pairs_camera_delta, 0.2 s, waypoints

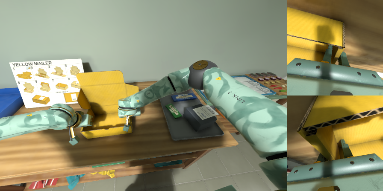R -80 122 594, -7 37 93, -99 9 -11, 36. L -307 159 526, -5 41 91, -99 11 -10, 19. Base. Head -13 42. Camera 514, 0 -74 -68

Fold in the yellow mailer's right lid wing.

R: position x=+1 y=+3 z=+3 rotation rx=+0.2 ry=+0.0 rz=+0.0 | L: position x=+0 y=+0 z=+1 rotation rx=-0.2 ry=-0.3 rz=+0.0
